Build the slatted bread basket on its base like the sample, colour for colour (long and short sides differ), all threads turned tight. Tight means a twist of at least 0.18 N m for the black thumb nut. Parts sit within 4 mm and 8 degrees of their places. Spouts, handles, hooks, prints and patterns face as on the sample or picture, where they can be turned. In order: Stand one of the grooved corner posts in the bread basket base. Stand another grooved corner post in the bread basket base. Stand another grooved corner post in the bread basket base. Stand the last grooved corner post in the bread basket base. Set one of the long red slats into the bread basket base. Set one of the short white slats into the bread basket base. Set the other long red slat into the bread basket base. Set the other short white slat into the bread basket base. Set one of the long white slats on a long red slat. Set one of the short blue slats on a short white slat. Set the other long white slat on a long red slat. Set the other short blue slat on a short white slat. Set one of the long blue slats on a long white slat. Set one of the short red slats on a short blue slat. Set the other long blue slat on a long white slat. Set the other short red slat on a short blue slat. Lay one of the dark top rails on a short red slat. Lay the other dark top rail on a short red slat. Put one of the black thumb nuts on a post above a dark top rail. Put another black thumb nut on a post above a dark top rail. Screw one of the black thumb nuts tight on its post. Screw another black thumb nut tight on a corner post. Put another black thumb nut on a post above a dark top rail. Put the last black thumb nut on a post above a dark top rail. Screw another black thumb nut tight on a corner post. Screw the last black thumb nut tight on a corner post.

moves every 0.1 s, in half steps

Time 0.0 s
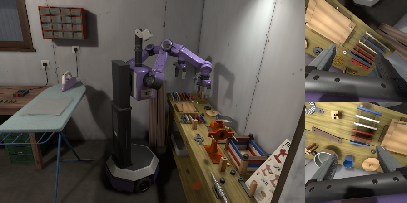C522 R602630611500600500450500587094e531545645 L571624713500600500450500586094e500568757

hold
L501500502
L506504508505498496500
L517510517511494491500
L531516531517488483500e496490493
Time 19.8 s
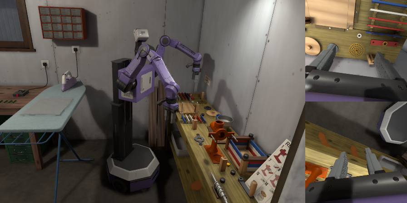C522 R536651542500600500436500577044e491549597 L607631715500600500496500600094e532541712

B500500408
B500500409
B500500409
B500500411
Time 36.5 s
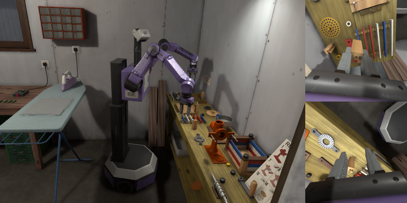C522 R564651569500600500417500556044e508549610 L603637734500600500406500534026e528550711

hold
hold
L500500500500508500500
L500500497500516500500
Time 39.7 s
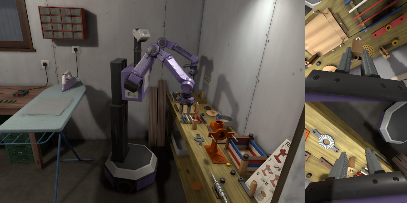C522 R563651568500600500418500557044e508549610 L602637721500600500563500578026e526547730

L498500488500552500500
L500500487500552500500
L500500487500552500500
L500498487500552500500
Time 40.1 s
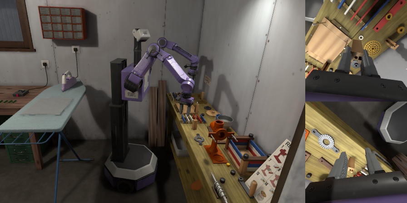C522 R563651569500600500418500557044e508549610 L602637719500600500582500557026e526548734

L498498488500552500500
L498498488500552500500
L498500488500554500500
L498500488500552500500
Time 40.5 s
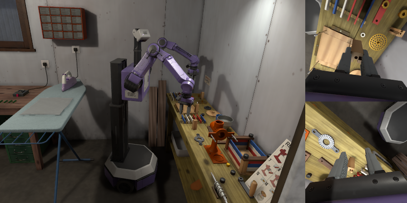C522 R563651569500600500418500557044e508549610 L601637717500600500595500531026e527549737

L498500488500552500500
L497500487500552500500
L498500488500552500500
L498500488500552500500
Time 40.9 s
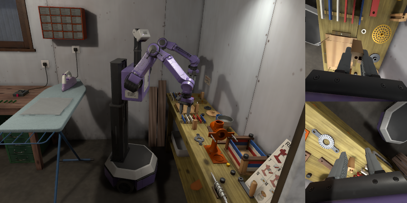C522 R563651569500600500418500557044e508549610 L601637715500600500600500502026e527550740

L498500488500552500500
L498500488500552500500
L498500488500552500500
L498500488500552500500
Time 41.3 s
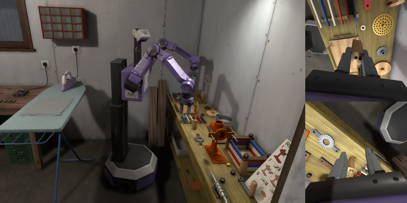C522 R563651569500600500418500557044e508549610 L601637713500600500597500474026e528552743

L500498487500552500500
L500500487500552500500
L500500487500552500500
L498500488500552500500
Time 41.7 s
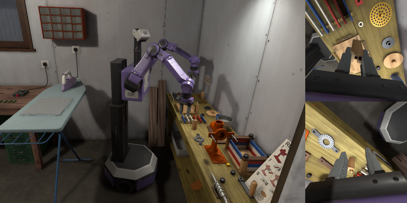C522 R563651568500600500418500557044e508549610 L601637712500600500585500448026e530554746

L498498488500552500500
L498498488500552500500
L498500488500552500500
L498500488500554500500
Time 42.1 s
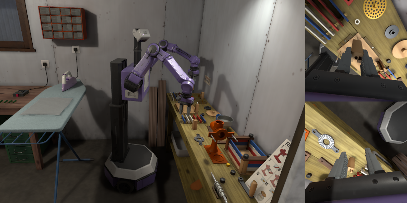C522 R563651569500600500418500557044e508549610 L601637710500600500569500428026e531556749

L498500488498552501500
L498500488500552500500
L498500488500552500500
L498500488500552500500
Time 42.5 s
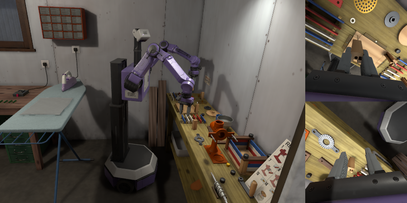C522 R563651569500600500418500557044e508549610 L600637708500600500543500410026e532558751

L498500488500550500500
L498498488500546500500
L499500493500532500500
hold
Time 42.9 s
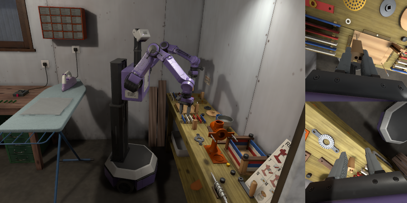C522 R563651569500600500418500557044e508549610 L600637706500600500518500402026e534560752

hold
hold
L500498500500502500500
hold
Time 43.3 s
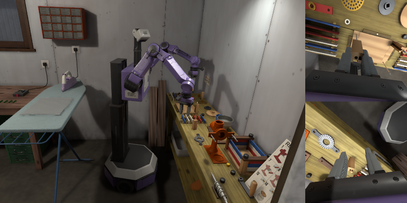C522 R563651569500600500418500557044e508549610 L600637706500600500516500401026e534560753

hold
hold
L500500497500506500500
L499500496500512500500
hold
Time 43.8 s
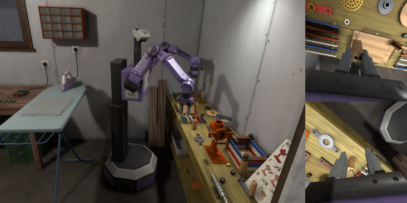C522 R563651569500600500418500557044e508549610 L600637706500600500514500401026e534561753

L499500498500508500500
hold
hold
hold
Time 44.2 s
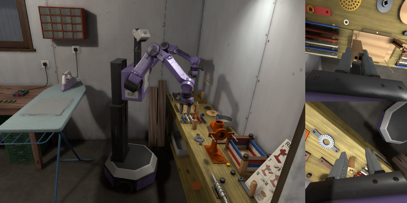C522 R563651569500600500418500557044e508549610 L600637706500600500509500400026e534561753

hold
hold
hold
L500500503
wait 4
L499516498
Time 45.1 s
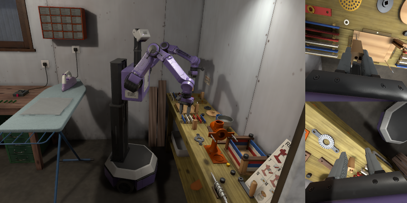C522 R563651569500600500418500557044e508549610 L600637706500600500509500400026e534561753

L497532500
L498544501
L498542501
L500536500
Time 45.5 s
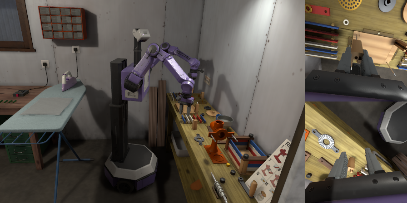C522 R563651569500600500418500557044e508549610 L600642706500600500509501400026e535562753

L500528500
L500520500
L500510500499500498500
hold
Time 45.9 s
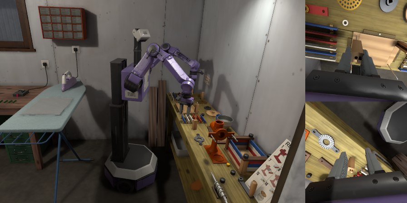C522 R563651568500600500418500557044e508549610 L600646706500600500509500400026e536564753

hold
hold
L500514500
L500534500
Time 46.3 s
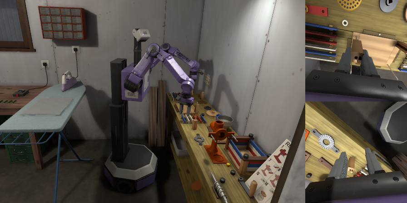C522 R563651568500600500418500557044e508549610 L600647706500600500509500400026e536564754

L500560500
L500578500503500500500
L500588500
L500588500
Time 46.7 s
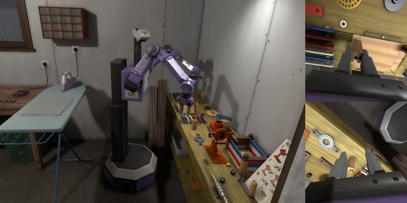C522 R563651569500600500418500557044e508549610 L600659706500600501509501400026e540567752

L501574502502500499500
L500558503
L498542501
L498532501
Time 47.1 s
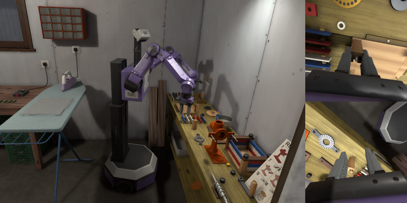C522 R563651568500600500418500557044e508549610 L600668706501600501509501400026e543570751

L500522500
hold
hold
hold
hold
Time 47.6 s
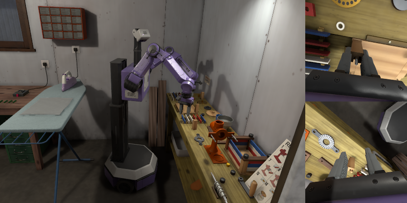C522 R563651568500600500418500557044e508549610 L600670706501600501509501400026e544571751

L500500500500500500518
hold
hold
hold
L500488500
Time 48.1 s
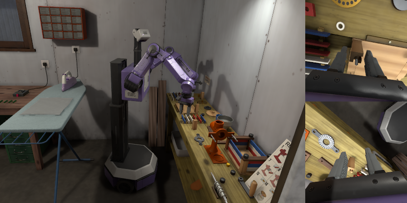C522 R563651569500600500418500557044e508549610 L600670706501600501509501400044e544571751

L500470500
L501448502500496500500
L501432504500490500500
L504432505500478500500
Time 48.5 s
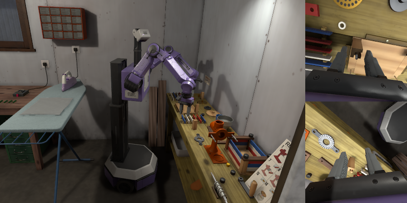C522 R563651569500600500418500557044e508549610 L600664706501600501511501401044e542569751

L504446507500464503500e483478498
L505464506500456503500e489484493
L506476508498452504500
L508480509498450504504
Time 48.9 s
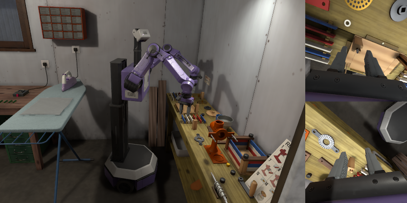C522 R563651568500600500418500557044e508549610 L601657707499600501531501405044e540565751

L509482511498450504500
L512486514500450503500
L513488515500450503500
L514490517498448504500
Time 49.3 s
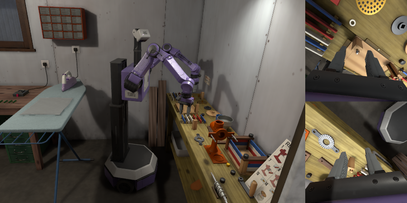C522 R563651568500600500418500557044e508549610 L603654709498600500556501417048e539564749

L515492518497448503500
L517494520497448503500
L518496521498448501500
L520496520497448503500
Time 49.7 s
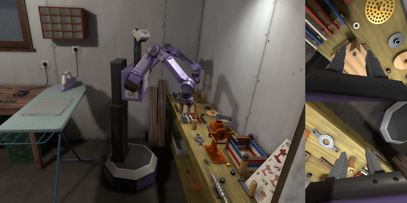C522 R563651569500600500418500557044e508549610 L605653712496600497577501436048e539563747

L521498522497448503500
L522498523496448501500
L521500525497448500500
L522500523497448500500
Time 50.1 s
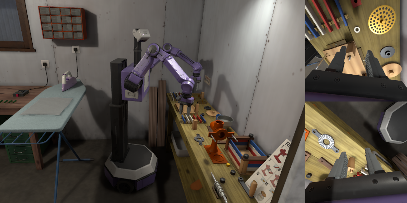C522 R563651569500600500418500557044e508549610 L609653716497600494592501461048e539563747

L522500523497448500500
L522500523496448501500
L522500523496448501500
L522500523497448500500
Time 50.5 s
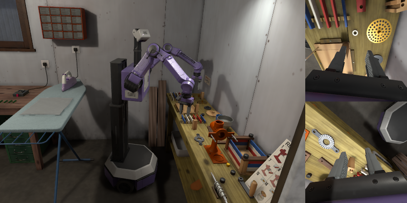C522 R563651568500600500418500557044e508549610 L612653719498600491599501488048e540563746

L523498525497448500500
L522500523497448500500
L523500525497448500500
L522500523497448500500
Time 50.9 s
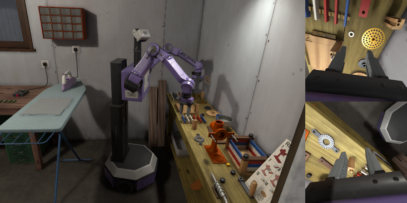C522 R563651568500600500418500557044e508549610 L616653723501599490599501517048e540563744

L523500525496448498500
L523498525496448498500
L523500525497448497500
L523498525497448497500
